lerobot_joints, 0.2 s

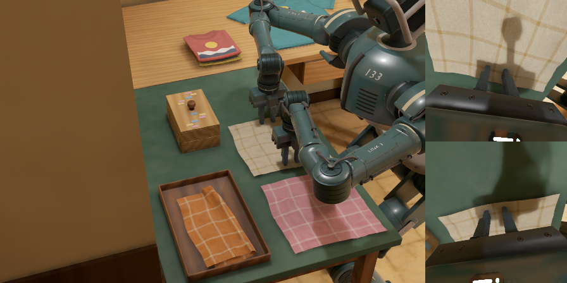R joints 86 60 -93 137 -96 87 -13, 306 -199 15, 0 0 -100, -100 0 0, 27. L joints 81 17 -89 119 82 -93 11, 310 5 13, 0 0 -100, -100 0 0, 26. Torso joints 259. Base. Camera 835 1088 1062, -20 -75 -63, -96 28 -3
{"right_j1.pos": 86.0, "right_j2.pos": 59.9, "right_j3.pos": -93.2, "right_j4.pos": 137.2, "right_j5.pos": -96.1, "right_j6.pos": 87.1, "right_j7.pos": -12.7, "right_grip.pos": 24, "left_j1.pos": 81.2, "left_j2.pos": 17.4, "left_j3.pos": -88.6, "left_j4.pos": 119.0, "left_j5.pos": 81.9, "left_j6.pos": -93.1, "left_j7.pos": 11.3, "left_grip.pos": 24, "t1.pos": 258.9, "forward.pos": 0.0, "left.pos": 0.0, "turn_left.pos": 0.0}

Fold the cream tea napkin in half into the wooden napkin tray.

{"right_j1.pos": 85.4, "right_j2.pos": 59.9, "right_j3.pos": -93.6, "right_j4.pos": 137.1, "right_j5.pos": -97.0, "right_j6.pos": 86.7, "right_j7.pos": -12.8, "right_grip.pos": 24, "left_j1.pos": 81.0, "left_j2.pos": 17.4, "left_j3.pos": -88.9, "left_j4.pos": 118.8, "left_j5.pos": 81.5, "left_j6.pos": -92.9, "left_j7.pos": 11.2, "left_grip.pos": 24, "t1.pos": 258.7, "forward.pos": 0.0, "left.pos": -0.2, "turn_left.pos": 0.0}
